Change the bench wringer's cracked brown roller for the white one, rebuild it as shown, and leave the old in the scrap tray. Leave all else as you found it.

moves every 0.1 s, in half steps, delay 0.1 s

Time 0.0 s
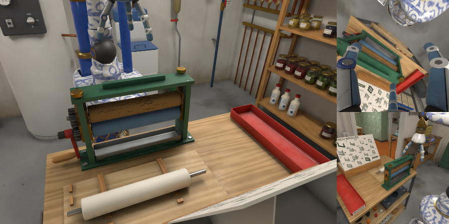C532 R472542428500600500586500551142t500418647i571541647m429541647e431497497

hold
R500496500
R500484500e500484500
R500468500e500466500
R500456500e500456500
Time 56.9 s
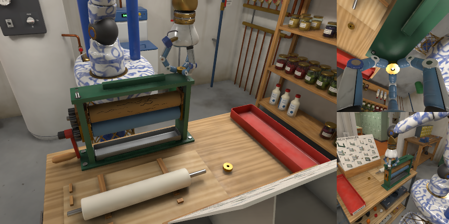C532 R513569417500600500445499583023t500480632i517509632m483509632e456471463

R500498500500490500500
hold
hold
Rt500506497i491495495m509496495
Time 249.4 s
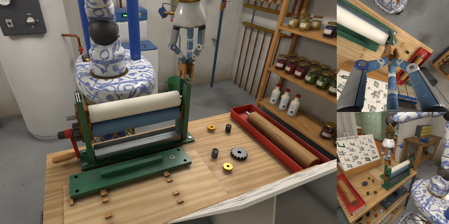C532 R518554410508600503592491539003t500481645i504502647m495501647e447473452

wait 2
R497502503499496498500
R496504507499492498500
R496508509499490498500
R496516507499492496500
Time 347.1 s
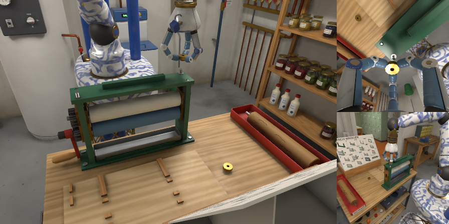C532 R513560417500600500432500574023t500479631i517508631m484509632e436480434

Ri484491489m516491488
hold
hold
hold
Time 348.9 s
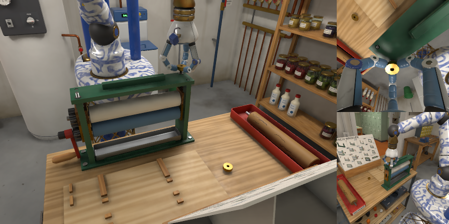C532 R513567417501600497433503574023t500479631i517509631m484509631e436481434

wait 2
R500500500
R500502500502500500500
R502504500504500501500
R502506499
R502506500502500500500
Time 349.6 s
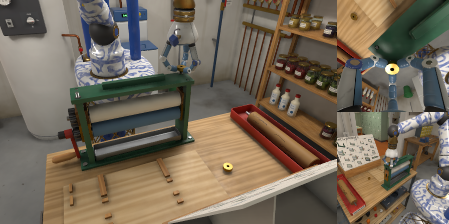C532 R513568417500600499433501574023t500479631i517509631m484509631e436481433

R504504501502502500500
R502504499502514500500
R502504500500528500500
R502502500500550500500
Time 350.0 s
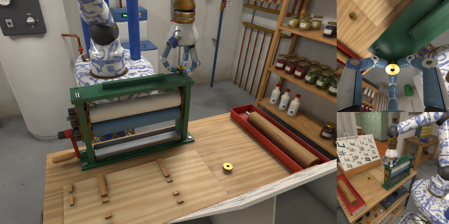C532 R513568417500600500436500577023t500479631i517509631m484509631e437481432

R502502500500572500500
R502502500500590500500i482492489m515491490
R502502500498602500500
R502502500498608500500
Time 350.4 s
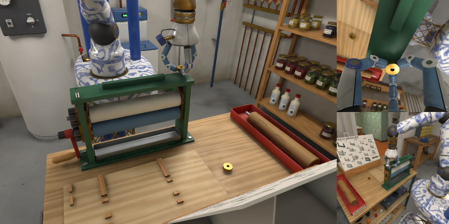C532 R513568417500600500481500598023t500479631i517508631m484509631e440477439

R500502500500610500500
R500502500500608500500
R500502500500608500500
R500502500500608500500
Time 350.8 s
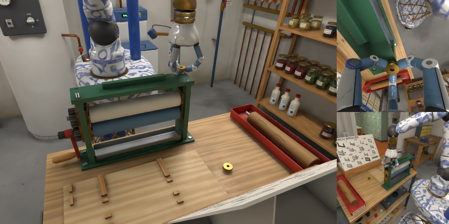C532 R514569417500600500565500576023t500479631i516509631m484509631e446473449

R500500500500610500500
R500500500498610500500
R500502502498608501500
R500502502500606500500
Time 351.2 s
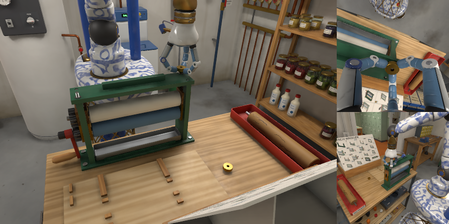C532 R514569417500600500599500514023t500479631i516509631m483509631e448472453

R500500502500606500500
R500500502500608500500
R500500502500608500500
R499500504500608500500t500510495i485490489m518491488
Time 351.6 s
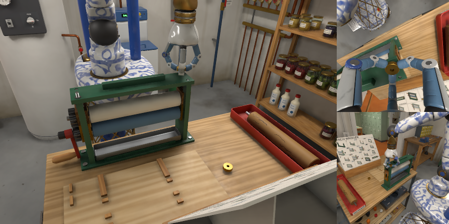C532 R514569417500600500578500438023t500479631i515509631m483509632e450472455

R499500504498608500500
R499500504498606500500
R501500504500606500500
R501500504500606500500
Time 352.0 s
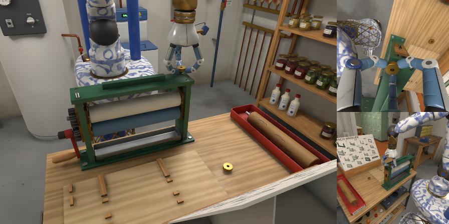C532 R513569417500600500509500400023t500479631i516509631m483509632e451472457

R501500504500608500500
R501500504498608500500
R503500505498606500500
R503500505500606500500
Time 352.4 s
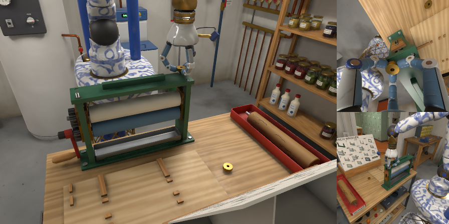C532 R513569417500600500434500425023t500479631i516509632m483509632e452471459

R503500503500604500500
R503500503500588500500
R503500503500564500500
R503500503500534500500
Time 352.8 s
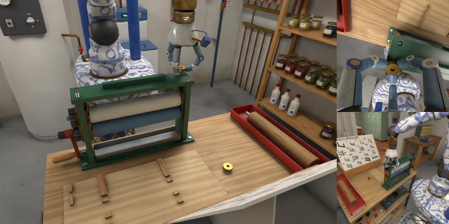C532 R513569417500600500400500496023t500480631i517509632m484510632e453471460

hold
Ri482491488
hold
Rt500507496i486493491m512492492
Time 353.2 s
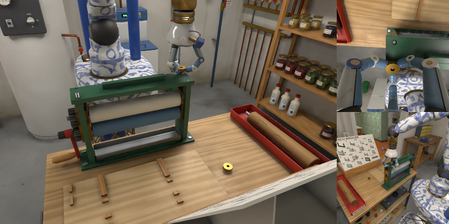C532 R513569417500600500400500506023t500480631i517509632m484510632e453471460

Rt500502499i495497498m505497498
R504500501500494502500t500499500i500499500m501500500
R504500501500474502500t500499500i501500500m499501500
R504500501500452500500t500498500e494502492
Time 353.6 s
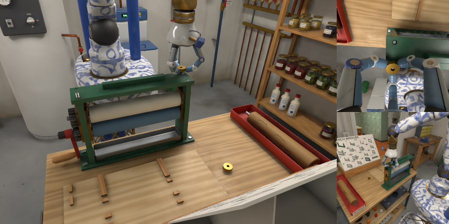C532 R513569417500600500400500502026t500478631i519510633m483510632e453471460

R502500500500424500500t500497500i501500499m498501499
R500500500500402500500t500496500i502500499m497502499
R500500500500394500500t500498500
R500500500500394500500i502500499
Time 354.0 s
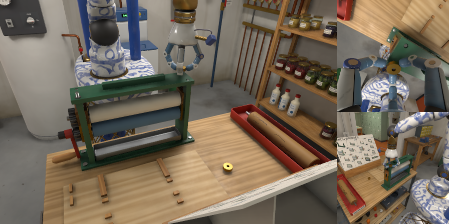C532 R514569417500600500411500454031t500476631i521512632m481511632e452472459

R500500500502394500500i501501500m498501500
R500500500502394500500m498501501
R500500500502394500500t500500501m499500501
R498498500500394500500t500499501m499500501
